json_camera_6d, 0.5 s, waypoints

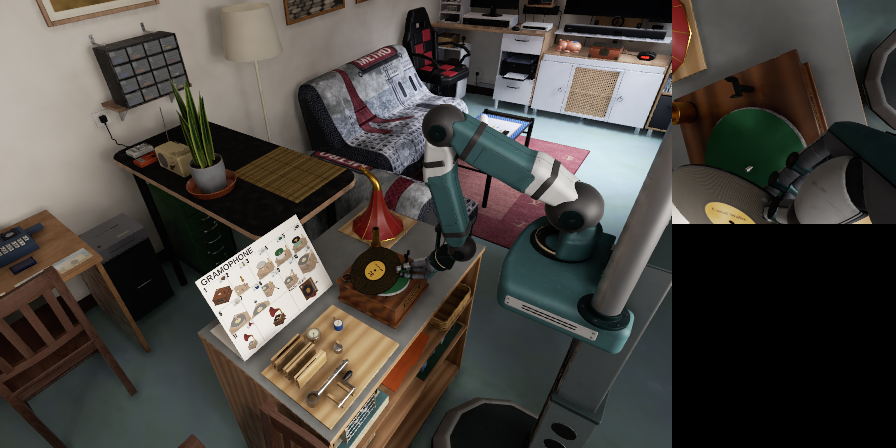R 203 145 1297, -91 11 39, 37 60 71, 0, tips 16 41 124, 25 51 125, 7 52 125. Base. Camera 1107, -7 -79 -60
{"arm": {"position": [0.203, 0.145, 1.297], "rotation": [0.150, -0.795, 0.588, 0.375, 0.596, 0.710], "gripper": 0.000, "thumb": [0.016, 0.041, 0.124], "index": [0.025, 0.051, 0.125], "middle": [0.007, 0.052, 0.125]}, "base": [0.000, 0.000, 0.000]}

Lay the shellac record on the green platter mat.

{"arm": {"position": [0.235, 0.164, 1.330], "rotation": [0.419, -0.663, 0.620, 0.178, 0.729, 0.660], "gripper": 0.000, "thumb": [0.021, 0.073, 0.107], "index": [0.019, 0.034, 0.117], "middle": [0.005, 0.036, 0.116]}, "base": [0.000, 0.000, 0.000]}
